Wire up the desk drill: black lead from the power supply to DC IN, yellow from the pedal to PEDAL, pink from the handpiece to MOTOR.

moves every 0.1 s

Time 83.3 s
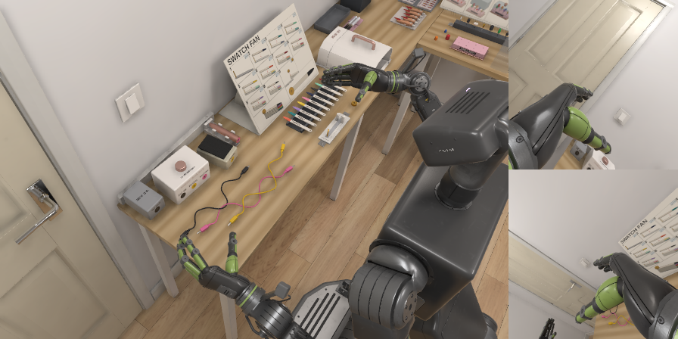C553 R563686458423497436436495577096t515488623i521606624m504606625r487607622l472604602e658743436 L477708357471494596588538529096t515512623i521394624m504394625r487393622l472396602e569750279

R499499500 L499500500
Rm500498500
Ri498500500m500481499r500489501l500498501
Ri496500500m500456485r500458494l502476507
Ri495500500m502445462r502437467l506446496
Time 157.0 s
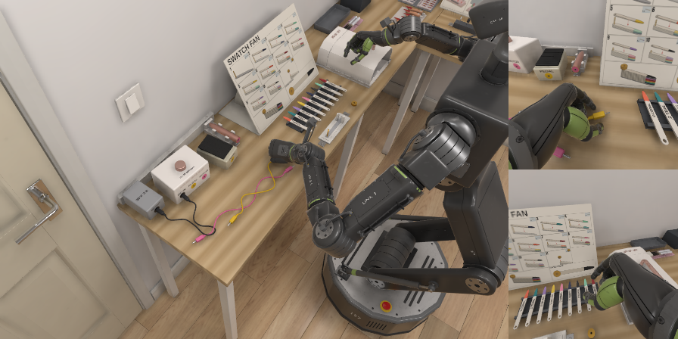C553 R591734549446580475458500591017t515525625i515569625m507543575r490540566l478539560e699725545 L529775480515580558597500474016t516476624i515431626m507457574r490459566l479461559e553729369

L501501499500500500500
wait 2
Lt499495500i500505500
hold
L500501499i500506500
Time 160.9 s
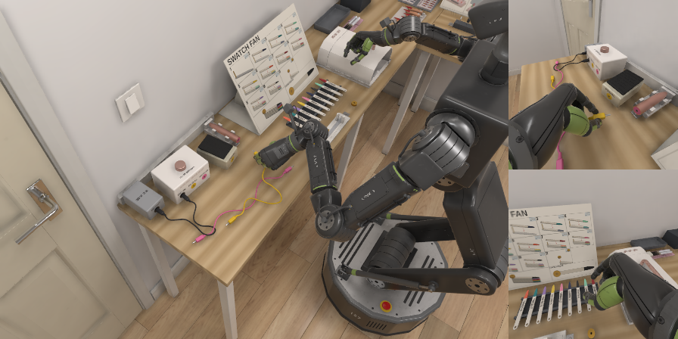C553 R591734549446580475458500591017t515525625i515569625m507543575r490540566l478539560e699725545 L507766463458580544572500569001t515467625i517444626m507456563r490458556l478458551e558740385

L486505492499481500500e502504523
L485508494500481500500e501504524
L485509497500483501500
L487509500500487501500
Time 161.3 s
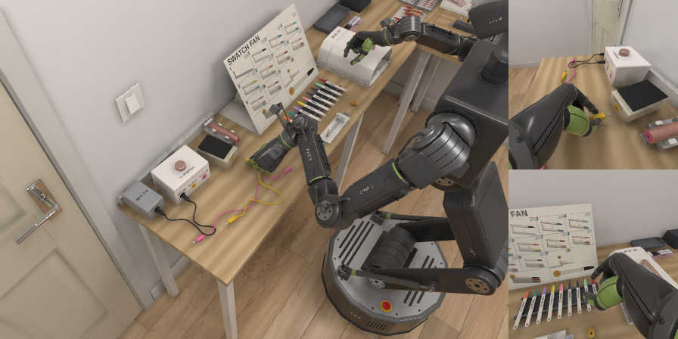C553 R591734549446580475458500591017t515525625i515569625m507543575r490540566l478539560e699725545 L500769460448580530551500586001t515467625i517444626m507456563r490458556l478458551e559742395

L490506501500492500500
L493503501500496500500
L496501500
L498500500
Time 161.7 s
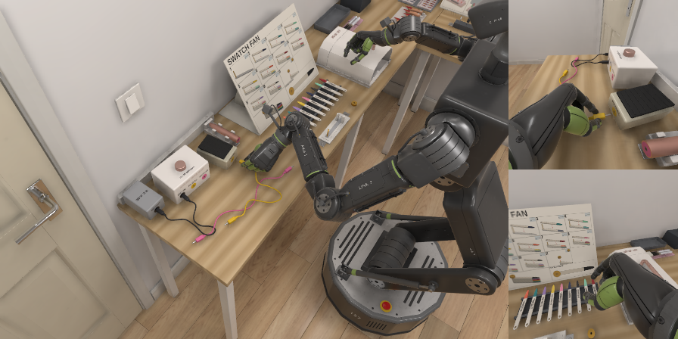C553 R591734549446580475458500591017t515525625i515569625m507543575r490540566l478539560e699725545 L497772461446580526544500590001t515467625i517444626m507456563r490458556l478458551e559741400

Lt502491497
hold
hold
L499500499500497500500
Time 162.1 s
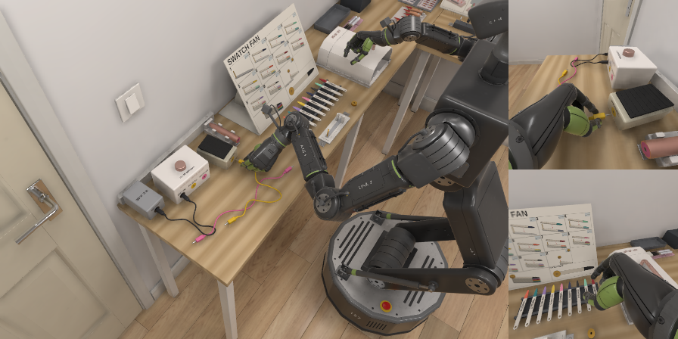C553 R591734549446580475458500591017t515525625i515569625m507543575r490540566l478539560e699725545 L496772461446580526544500590001t516467624i517444626m507456563r490458556l478458551e559741400

L498500499500495500500
L497499501500495500500
L496499501500496500500
L496499501
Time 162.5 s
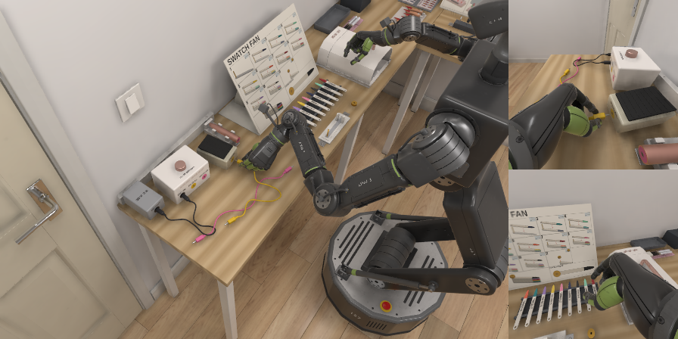C553 R591734549446580475458500591017t515525625i515569625m507543575r490540566l478539560e699725545 L495772461444580522537500593001t516467624i517444626m507456563r490458556l478458551e559741404

L496499500500499500500
L496499501
L496499501
L497498501
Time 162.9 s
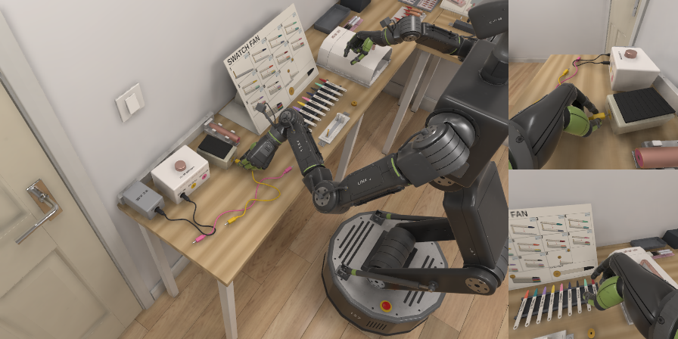C553 R591734549446580475458500591017t515525625i515569625m507543575r490540566l478539560e699725545 L493772462444580521537501593001t516466624i517444626m507455563r490458556l478458551e558741405

L497498501t503490497i501510496
Lt503488497i501512496
Lt503487496i502514495
Lt504485495i503515494
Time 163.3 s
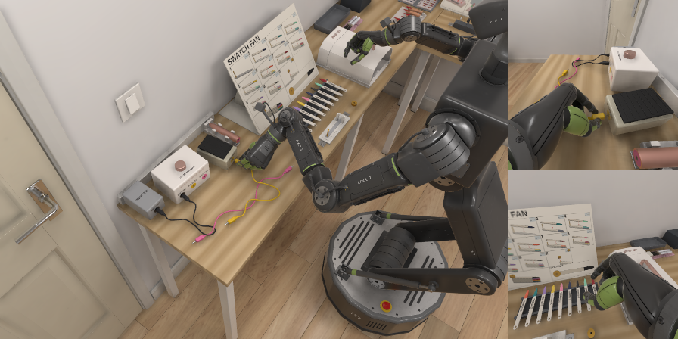C553 R591734549446580475458500591017t515525625i515569625m507543575r490540566l478539560e699725545 L493772462444580521537501593001t515466624i516444626m507455563r490458556l478458551e558740406

Lt504484495i503518493
Lt504479492i504522490
L497499501t505471487i506530484
L494499503501499500500t506470487i507531484
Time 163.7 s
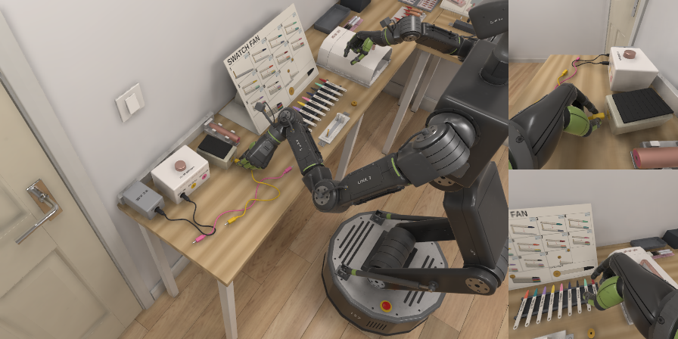C553 R591734549446580475458500591017t515525625i515569625m507543575r490540566l478539560e699725545 L493772462444580521537501593000t515465624i516445626m507455563r490458556l478458551e558740406

L492499504501498501500
L492499504t506470486
L493499503500499500500t505472488i506528486m500499499r499499499
L495499503t504481493i504520491l500500499
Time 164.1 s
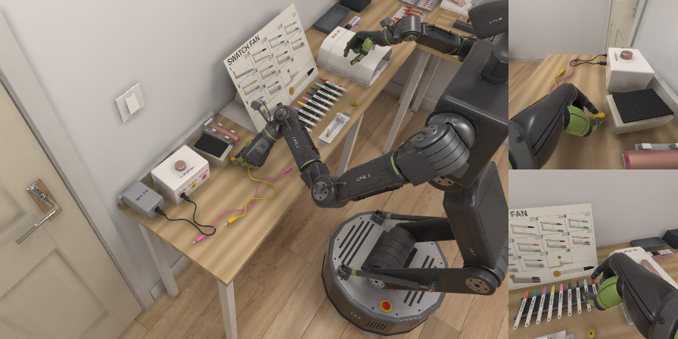C553 R591734549446580475458500591017t515525625i515569625m507543575r490540566l478539560e699725545 L489772464443580521534500594000t516465624i516445626m507455563r490457556l478458551e557739409

L497499502500499500500t503485495i503517493
L498499500t503486495i503516494
Lt503483494i503519492
Lt503479493i504522491
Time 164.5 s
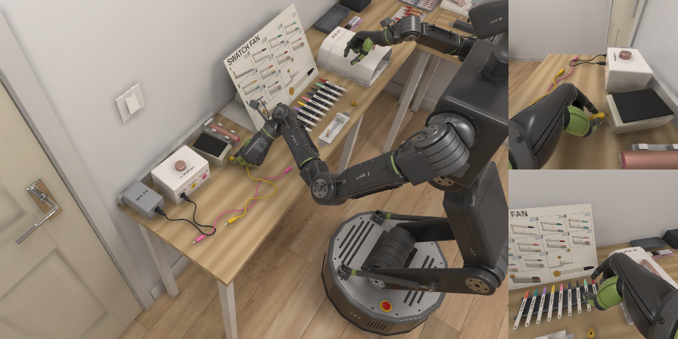C553 R591734549446580475458500591017t515525625i515569625m507543575r490540566l478539560e699725545 L489772465443580520534500594001t516465624i516444626m507454562r489457555l478458550e557739411

Lt504477491i505525489
Lt505474489i506528487
L498499499t505470486i507532483l501500501
L495499501
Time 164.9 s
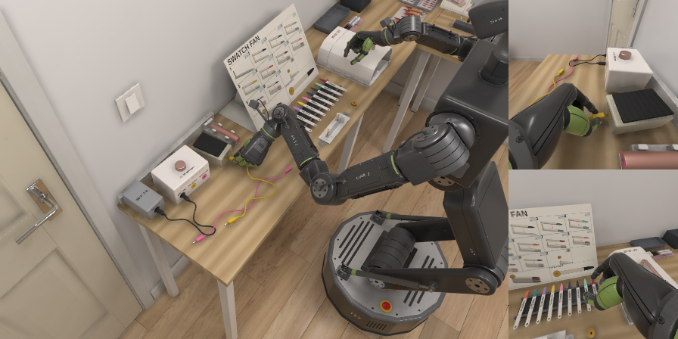C553 R591734549446580475458500591017t515525625i515569625m507543575r490540566l478539560e699725545 L488772465443580520534500594000t516465624i516444626m507455562r489457555l478458551e557738411

L492499503
L490500504
L489500505
L490499505501499500500t504478491i505525488
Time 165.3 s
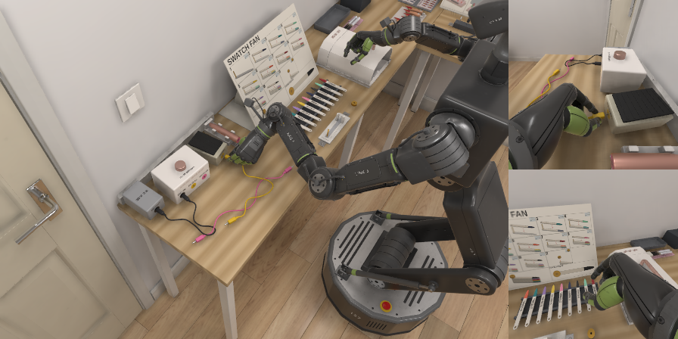C553 R591734549446580475458500591017t515525625i515569625m507543575r490540566l478539560e699725545 L484772467443580520533500594000t516465624i516444626m507455562r489457556l478458551e556737414

L490499504t503486495i503517493l500500499
L490499504500499500500t503487496i503516494e494491509
L491499504
L494499502t503484495i503518493
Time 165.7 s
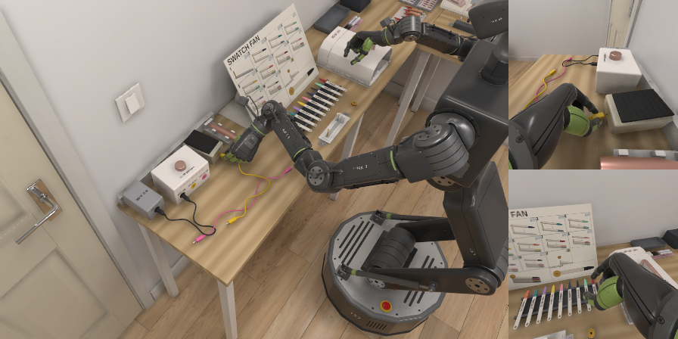C553 R591734549446580475458500591017t515525625i515569625m507543575r490540566l478539560e699725545 L481772469443580519532501595001t516465624i516444626m507455562r489457555l478458550e554734418

L496499502t504481493i504521491l501500501
Lt505479492i505525489
Lt505476490i505527487
Lt505474489i506530485
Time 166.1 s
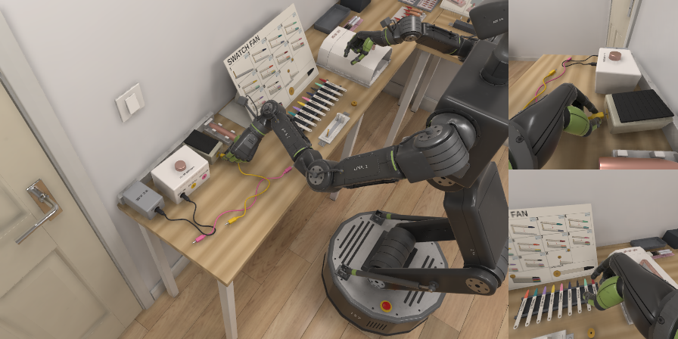C553 R591734549446580475458500591017t515525625i515569625m507543575r490540566l478539560e699725545 L480772469443580519532501595000t515464624i516444626m507455562r489457556l478458551e554733418

Lt506471487i507533483
hold
L497500500501502501500
L495500499501503501500
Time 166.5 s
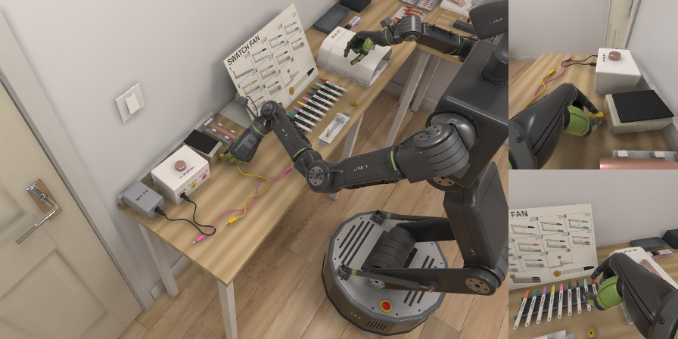C553 R591734549446580475458500591017t515525625i515569625m507543575r490540566l478539560e699725545 L480772468443580519532500595000t515464624i516444626m507455562r489457556l478458551e554733418

L494500498500503500500
L495500499500503500500
L496500501
L497501503
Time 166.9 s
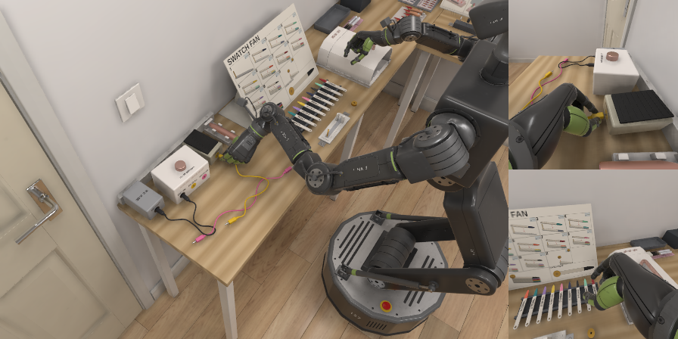C553 R591734549446580475458500591017t515525625i515569625m507543575r490540566l478539560e699725545 L479772468444580521535501594000t515464624i516444626m507455562r489457556l478458551e553734416

L498500504501501500500
L498499504
L497500503
L496500502
hold
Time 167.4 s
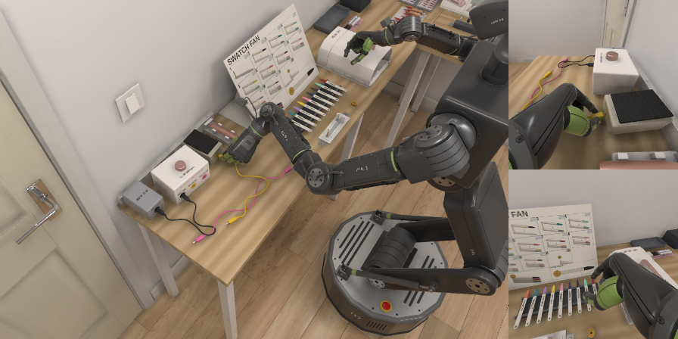C553 R591734549446580475458500591017t515525625i515569625m507543575r490540566l478539560e699725545 L479772468444580521536500593000t514463623i516443626m507455562r489457556l478458551e553734416

hold
Lt508473488
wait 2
L495500501
L494499500501502501500
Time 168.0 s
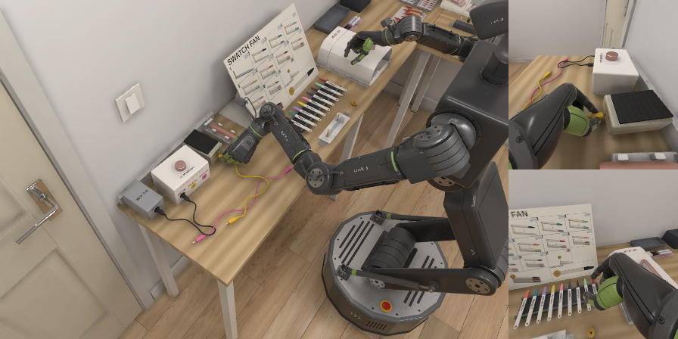C553 R592734549446580475458500591017t515525625i515569625m507543575r490540566l478539560e699725545 L478772468444580521536500593000t514463623i516443626m507455562r489457556l478458551e553733416

L494500500500503501500
L495501501500503500500
L496501503
L496501504
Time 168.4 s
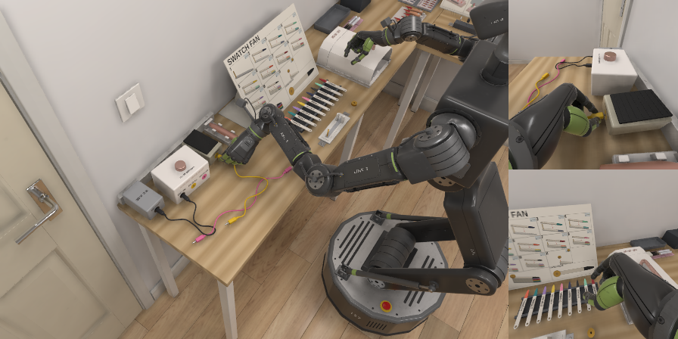C553 R592734549446580475458500591017t515525625i515569625m507543575r490540566l478539560e699725545 L478772467445580522538501592000t514463623i516443626m507455562r489457556l478458551e553734415

L496500505
hold
L495500503
hold
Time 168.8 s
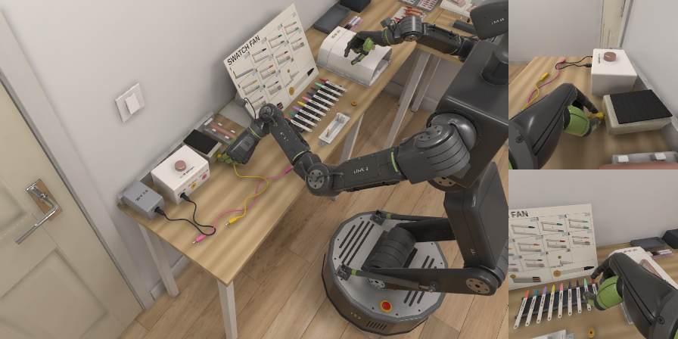C553 R592734549446580475458500591017t515525625i515569625m507543575r490540566l478539560e699725545 L478772467445580522538501592000t514463623i516443626m507455562r489457556l478458551e553733415

hold
hold
L494500501
L493500500t509473488
L494501502
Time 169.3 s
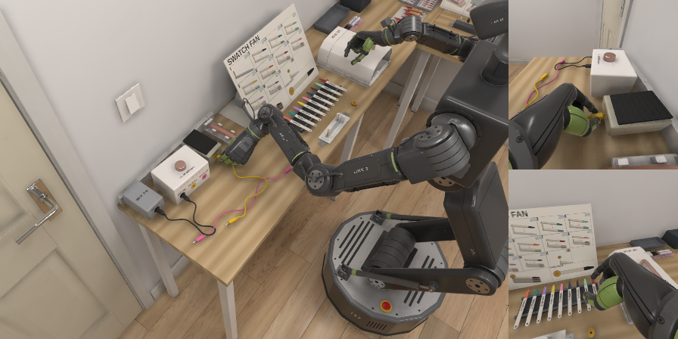C553 R592734549446580475458500591017t515525625i515569625m507543575r490540566l478539560e699725545 L477772467445580522538501592000t514463623i516443626m507455562r489457556l478458551e553733415

L496502504
L497501506
L497500506
L496500505
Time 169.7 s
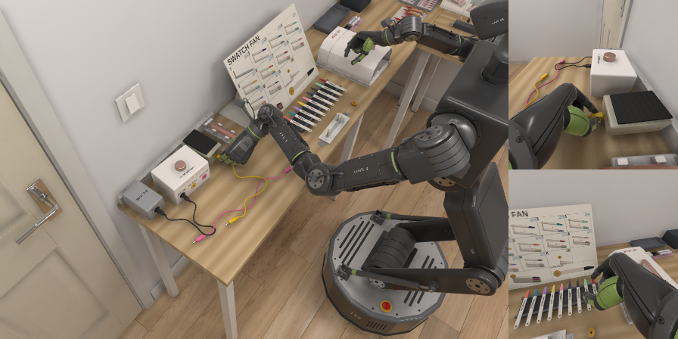C553 R592734549446580475458500591017t515525625i515569625m507543575r490540566l478539560e699725545 L477772467445580522538501592000t514463623i516443627m507455562r489457556l478458551e553733415

L495500503t510474488
hold
hold
hold
L495501502501502501500
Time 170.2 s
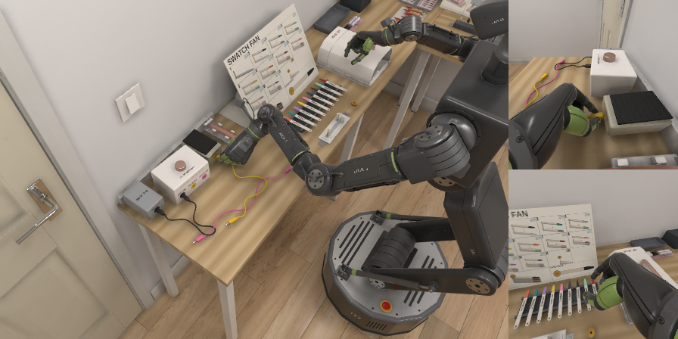C553 R592734549446580475458500591017t515525625i515569625m507543575r490540566l478539560e699725545 L477772467445580522538501592000t514463623i516443627m507455562r489457556l478458551e553733415

L494501501
L494502502501502500500
L495502504
L496501505
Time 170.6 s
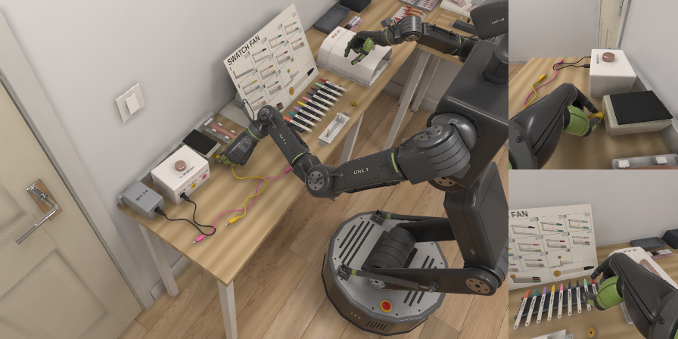C553 R592734549446580475458500591017t515525625i515569625m507543575r490540566l478539560e699725545 L476772467445580524540500592000t514463623i516443627m507455562r489457556l478458551e553734414

L496500506t504473487i507534482
L495500505
L494501503
hold
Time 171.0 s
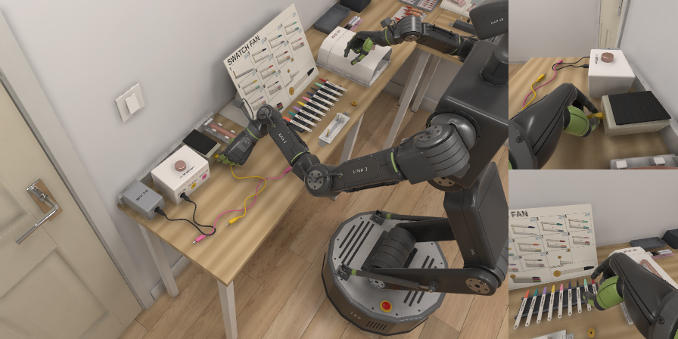C553 R591734549446580475458500591017t515525625i515569625m507543575r490540566l478539560e699725545 L475772467445580524540500592000t512462623i516443627m507455562r489457556l478458551e552733415

hold
hold
Lt507473488
hold
L498501503
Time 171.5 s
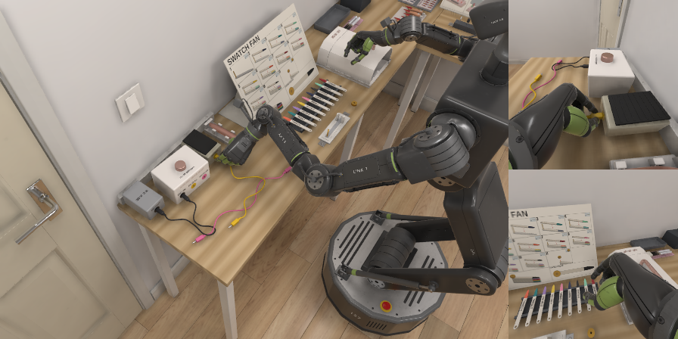C553 R591734549446580475458500591017t515525625i515569625m507543575r490540566l478539560e699725545 L475772467445580524540500592000t512462623i516443627m507455562r489457556l478458551e552733415

L497501504
L497501503500502500500
L498500502500504500500
L499500499501505500500t508473488
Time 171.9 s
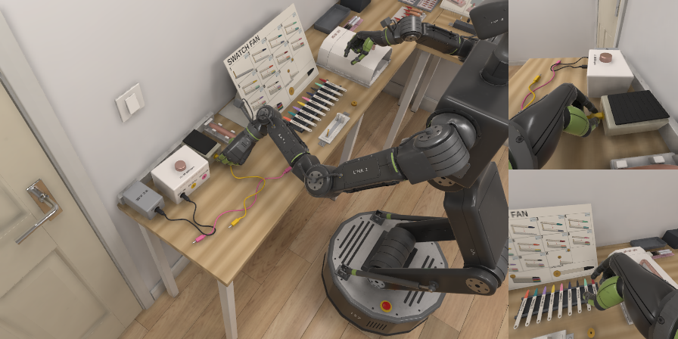C553 R591734549446580475458500591017t515525625i515569625m507543575r490540566l478539560e699725545 L475772467446580525543501590000t512462623i516443627m507455562r489457556l478458551e552733414

L500500497501506500500
L501500497500506500500
hold
hold
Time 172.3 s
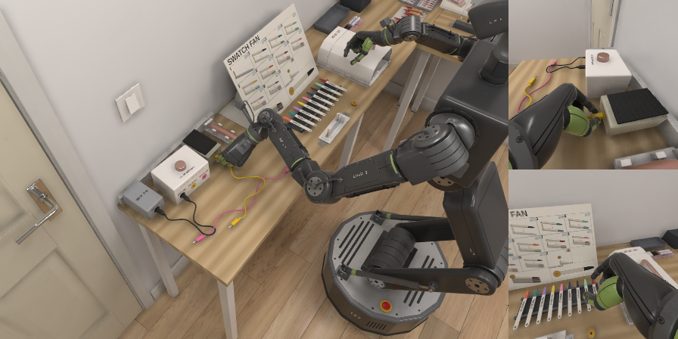C553 R591734549446580475458500591017t515525625i515569625m507543575r490540566l478539560e699725545 L475772467447580529548500588000t514463623i516443626m507455562r489457556l478458551e552734410

L501499499
hold
L502499498t506474489i506530485
L504499497t505482494i504522491
L507499496t504487496i503517494
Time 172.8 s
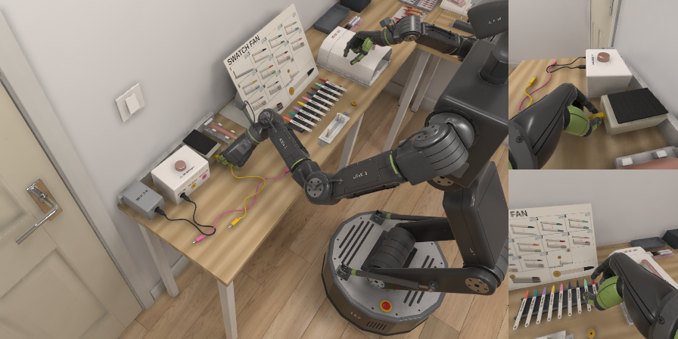C553 R591734549446580475458500591017t515525625i515569625m507543575r490540566l478539560e699725545 L476772466447580529548500588000t516465624i516444626m507455562r489457556l478458551e552735409

L510499495t503483494i503520492
L512500494t503479492i504522491
L512500493t503476490i505525489
L512499493t503478492i505523490
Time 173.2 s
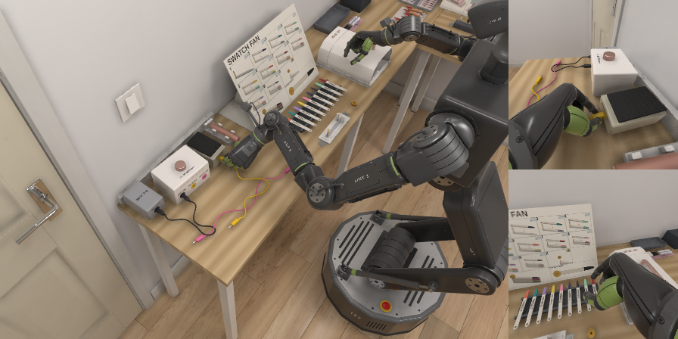C553 R591734549446580475458500591017t515525625i515569625m507543575r490540566l478539560e699725545 L481772464447580529548500588000t516465624i516444626m507455562r489457556l478458551e554737406

L512499494t502486495i503516494e501502491
L511499495
L511499495
L511499495t501485495
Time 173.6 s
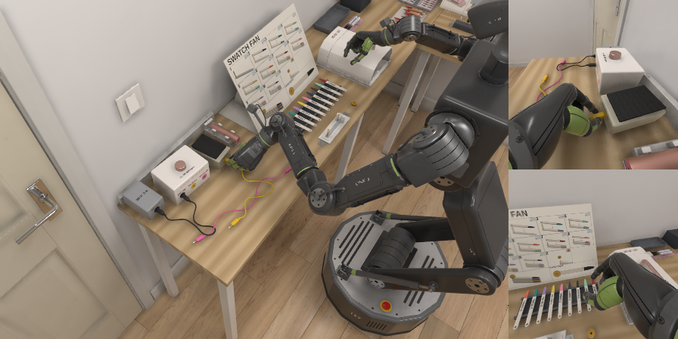C553 R591734549446580475458500591017t515525625i515569625m507543575r490540566l478539560e699725545 L485772462447580529548500588001t516465624i517444627m507455562r489457556l478458551e555738402

L511499495
L509499496
L507499497
hold
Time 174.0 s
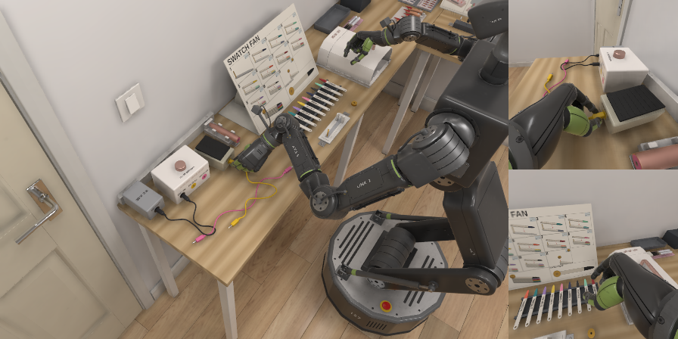C553 R591734549446580475458500591017t515525625i515569625m507543575r490540566l478539560e699725545 L488772461447580529548500588001t516465624i517444626m507455562r489457556l478458551e556739400

Lt501482493i503519492
L501499498t501479492i503522490
Lt501481493i502521491
Lt500479492i500522490
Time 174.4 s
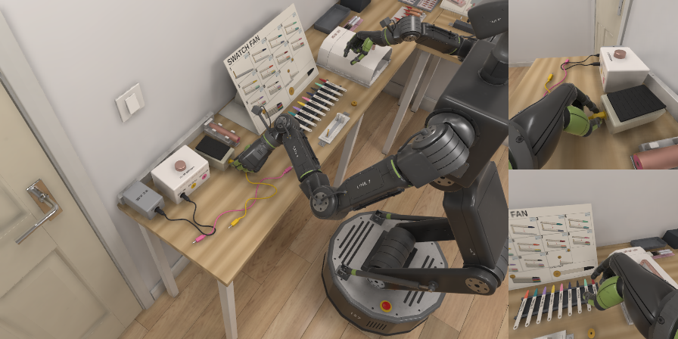C553 R591734549446580475458500591017t515525625i515569625m507543575r490540566l478539560e699725545 L488772461447580528548500588001t517465624i519444626m507455562r489457556l478458551e556739400

Lt501483494i501519492
Lt500494498i500506498
Lt500501500i499499500
Lt499503500i496496500
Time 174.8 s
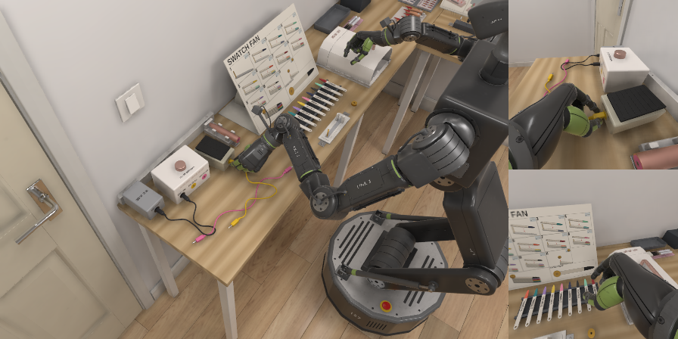C553 R591734549446580475458500591017t515525625i515569625m507543575r490540566l478539560e699725545 L488772461447580529548500588003t517467624i520443627m507455562r489457556l478458551e556739400

Lt500504500i499495500
Lt499510500i498487499m500501505r500502504l500502504
Lt499507500i497490499m500501506r500501503l500501503
Lt499503500i497495499m500500506r500502507l501502506
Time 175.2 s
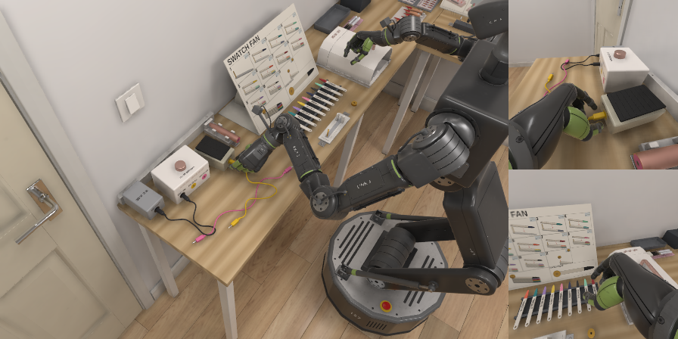C553 R591734549446580475458500591017t515525625i515569625m507543575r490540566l478539560e699725545 L488772461447580529548500588016t516475624i518432626m507456567r490458559l478460554e556739400

Li497500500m500500506r500501504l501501504
Li498501500m500501505r500500504l500500503
Lm500501504r500500502l500500502
L501496499r500500502
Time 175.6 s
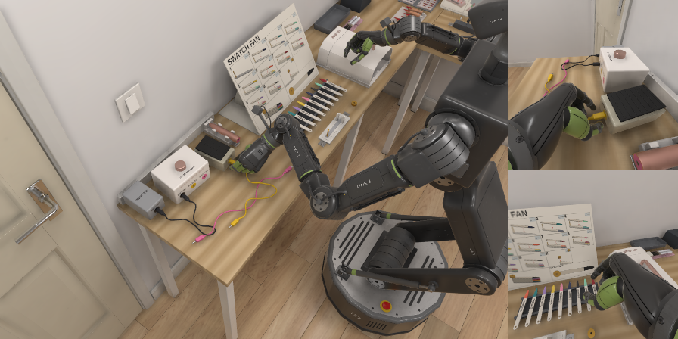C553 R591734549446580475458500591017t515525625i515569625m507543575r490540566l478539560e699725545 L488772461447580528548500588014t515474624i515432626m507456573r490459564l478461558e556739400

L503492498t500502500i500499500
L507486495m499500501r500500501l501500501
L511480492501501500500r500501501
L515476492501504500500
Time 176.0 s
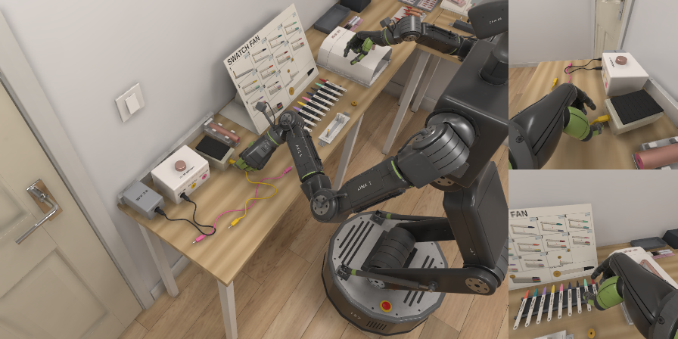C553 R591734549446580475458500591017t515525625i515569625m507543575r490540566l478539560e699725545 L492765459448580530549500587017t515476624i515431626m506456574r490459565l479461559e556739397

L517475492500507500500r500501501e497495481
L517478494500511500500e496494477
L517481496500515500500
L517484499500518500500
